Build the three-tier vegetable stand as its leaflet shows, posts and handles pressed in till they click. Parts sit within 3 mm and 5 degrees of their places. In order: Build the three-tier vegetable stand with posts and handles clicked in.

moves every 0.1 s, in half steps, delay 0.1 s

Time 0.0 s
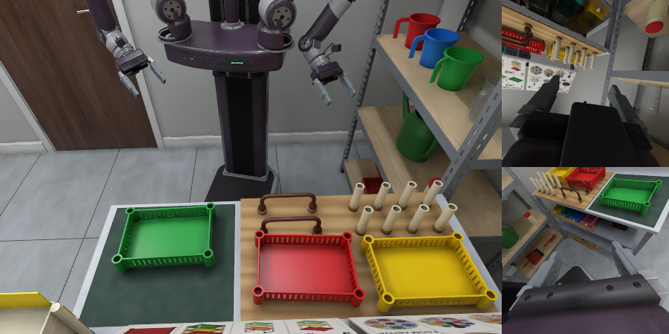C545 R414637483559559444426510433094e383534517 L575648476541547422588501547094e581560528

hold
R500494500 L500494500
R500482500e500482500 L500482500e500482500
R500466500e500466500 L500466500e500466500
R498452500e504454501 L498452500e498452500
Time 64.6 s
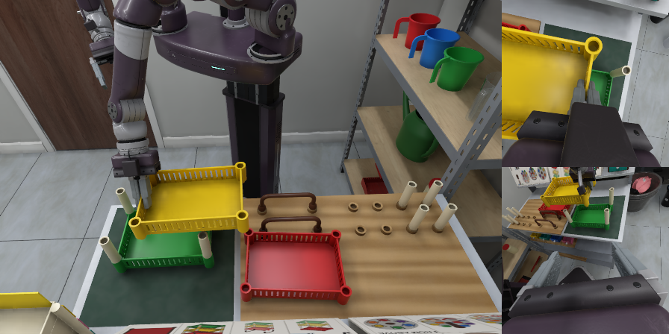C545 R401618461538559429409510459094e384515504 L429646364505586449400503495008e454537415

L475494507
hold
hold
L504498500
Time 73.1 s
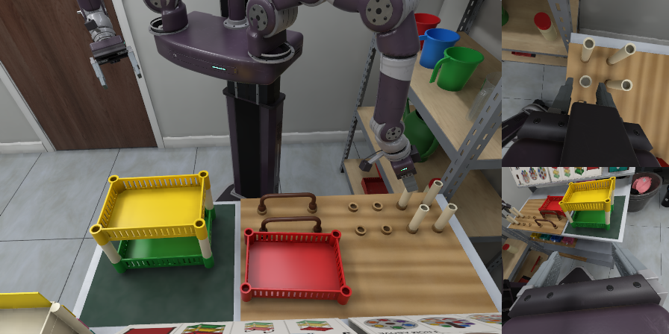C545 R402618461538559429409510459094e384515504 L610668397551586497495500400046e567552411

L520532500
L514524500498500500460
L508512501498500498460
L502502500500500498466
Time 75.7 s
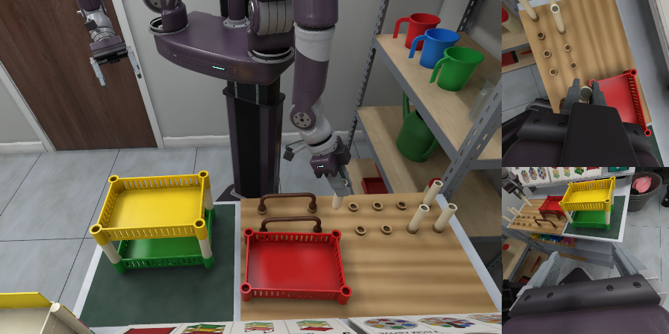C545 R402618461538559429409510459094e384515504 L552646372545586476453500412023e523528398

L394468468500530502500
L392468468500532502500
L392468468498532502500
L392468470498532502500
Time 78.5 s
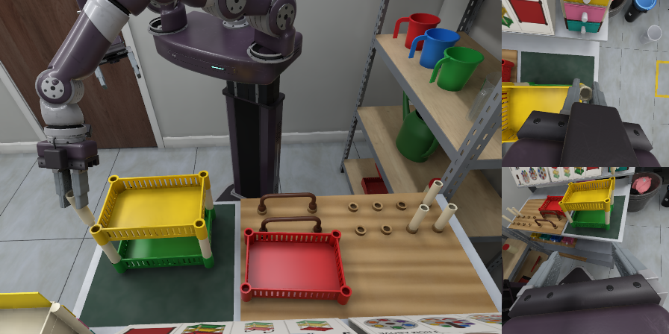C545 R401618461539559429409510459094e384515504 L406622346493586449401498511023e456535413

L504504500
L506510499
L506514499
L504516500
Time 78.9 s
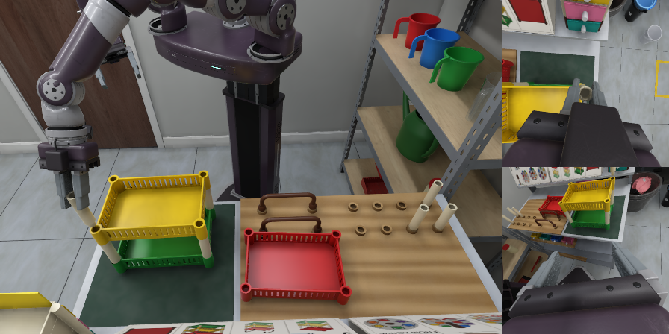C545 R401618461539558429409510459094e384515504 L406623346493586449401498511023e455536412

L502516500
L502518502
L502520502
L502522502
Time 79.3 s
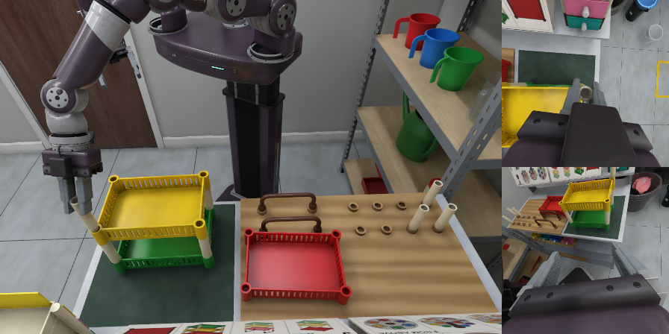C545 R401618461539559429409510459094e384515504 L406627346493586449401498511023e455538412

L502520500
L504518500
L504522502
L504524500
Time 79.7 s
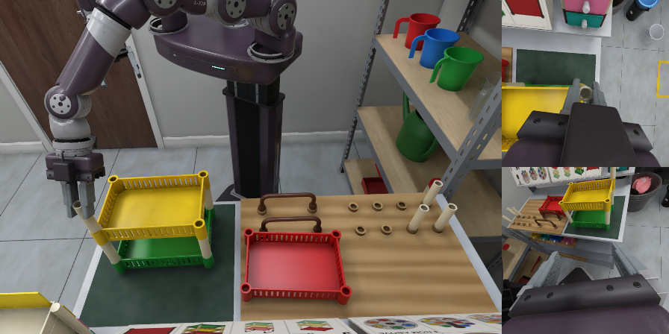C545 R402617461539558429409510459094e384515504 L406630346493586449401498511023e454541411

L502516500
L502506500
L502498500
L502492500
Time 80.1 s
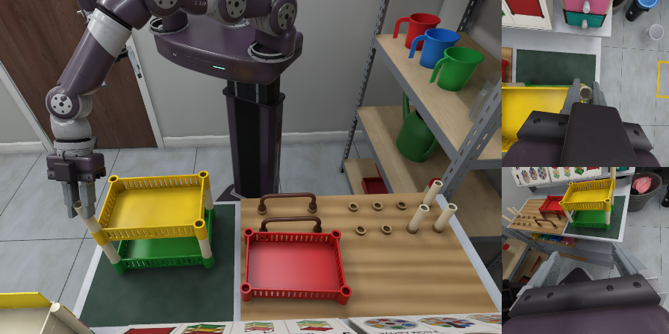C545 R402618461539558429409510459094e384515504 L406630346493586449401498511023e454541411

L502490502
hold
hold
L504496502
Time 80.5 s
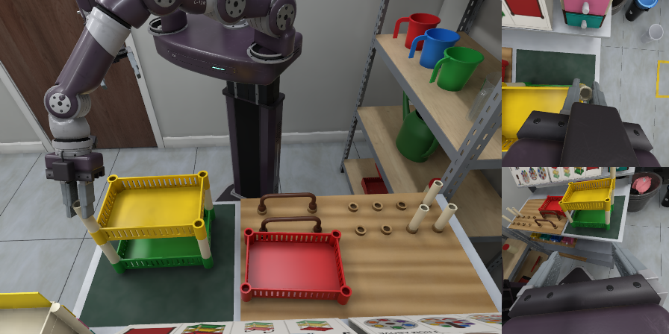C545 R401618461539559429409510459094e384515504 L406630346493586449401498511023e454540411

hold
L504504502
L504514502
L504518502
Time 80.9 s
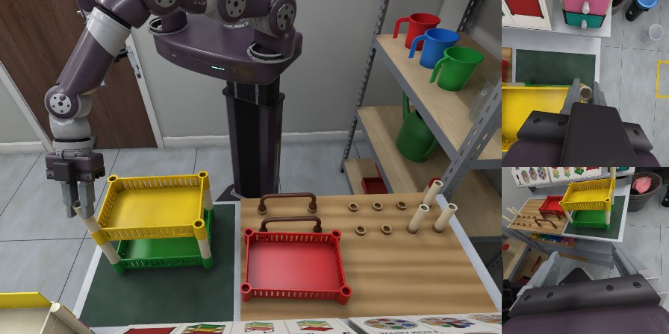C545 R401618461539559429409510459094e384515504 L406630346493586449401498511023e454540411

L504522502
L504518502
L504508502502500502523
L504502502
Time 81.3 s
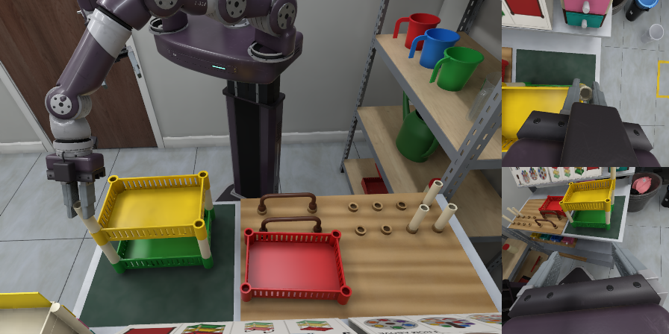C545 R402618461539558429409510459094e384515504 L406630346493586449401498511023e454541411

L502496500500500500500
hold
hold
hold
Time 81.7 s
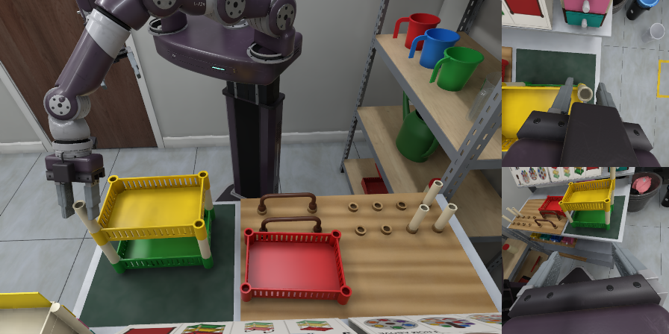C545 R401618461539559429409510459094e384515504 L406631346493586450401498511046e454541411

hold
hold
hold
L504498502
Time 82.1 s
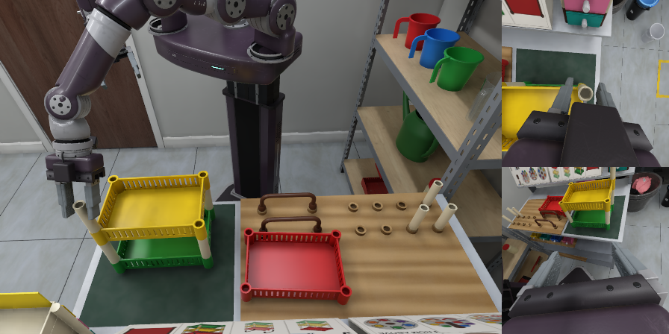C545 R401618461539559429409510459094e384515504 L406631346493586450401498511046e454541411

L508498501
hold
hold
hold
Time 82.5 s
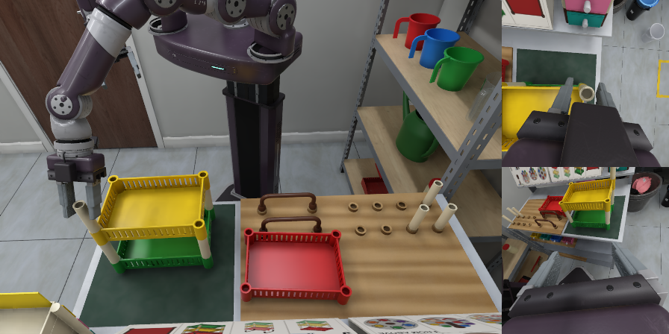C545 R401618461539558429409510459094e384515504 L407631346493586450401498511046e454540411

L505480511
L511460523
L528450529500498500500
L550454530500494500500
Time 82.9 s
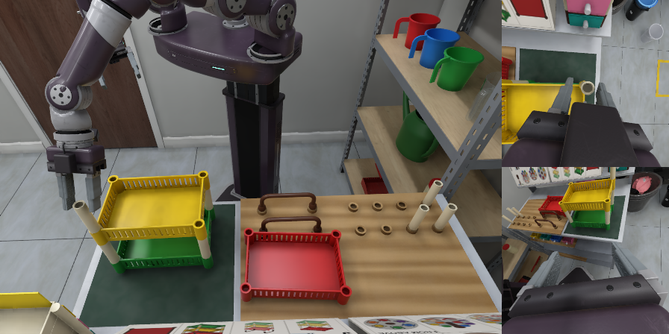C545 R401618461539558429409510459094e384515504 L408625348493586450401498511046e455536413

L579474523500490500500
L603500516500486500500
L614516513502482500500
L616520515502480500500
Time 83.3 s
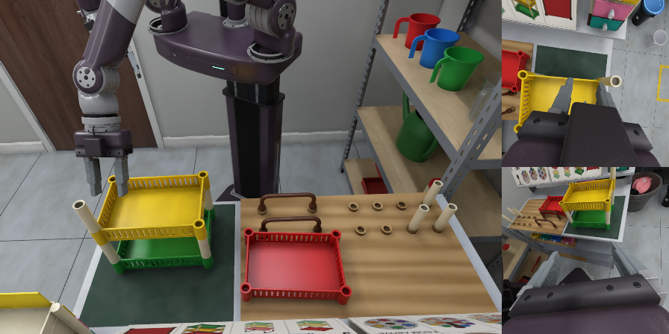C545 R401618461539558429409510459094e384515504 L425622353497586449400498503046e462524415

L618522515500478500500
L617522517500478500500
L617522517502476498500
L619522517502474498500
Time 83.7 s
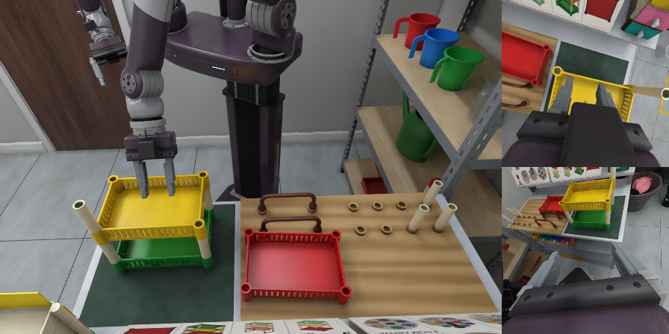C545 R401618461539558429409510459094e384515504 L449627355504586449401497487046e471519413

L618524515500472500500
L618524515500472500500
L619522517500470498500
L617522517500470498500
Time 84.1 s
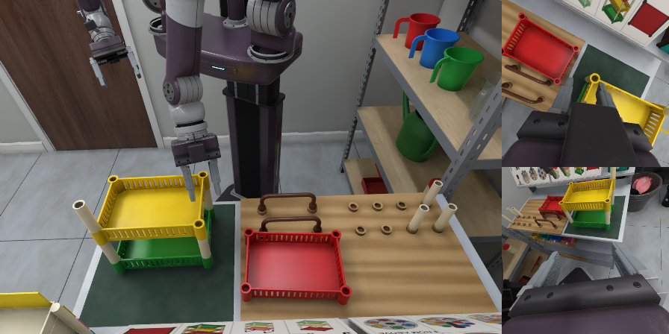C545 R401618461539558429409510459094e384515504 L474632358514587452405498468046e480518410

L617522519502470500500
L617522519502468500500
L617524519500468498500
L617524517500468498500
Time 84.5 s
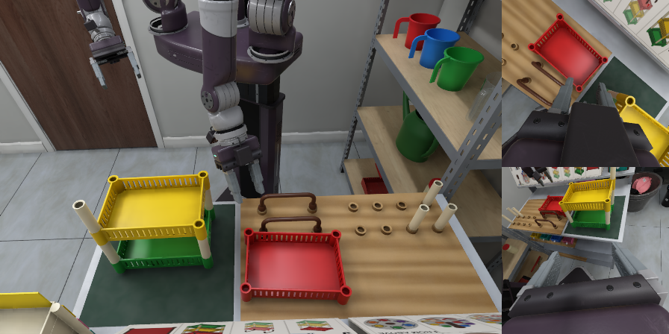C545 R402618461539558429409510459094e384515504 L499637361524587457415498448046e490520406

L615524517500468500500
L615524519500468500500
L615524519500468498500
L615524519500468498500
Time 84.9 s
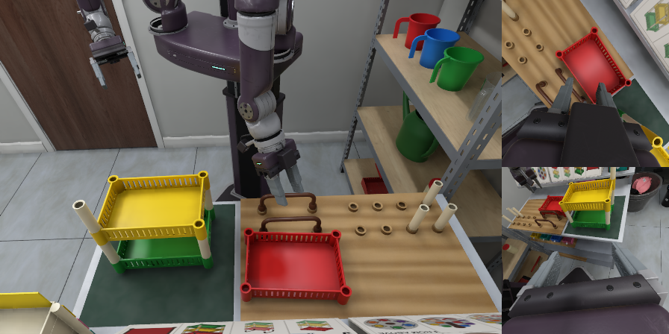C545 R402618461539559429409510459094e384515504 L523643364533587464429498430046e503524402

L613526519500468498500
L613526517500470498500
L613526517500472498500
L613526519500472500500
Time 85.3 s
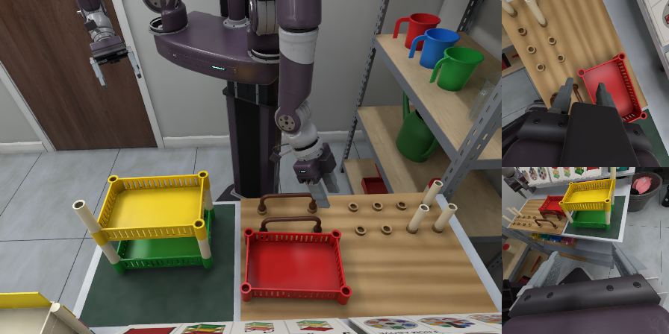C545 R402618461539559429409510459094e384515504 L547648367541587472446499416046e519529398

L613528519500472500500
L611528517500474498500
L611528517500476498500
L611528517500478498500
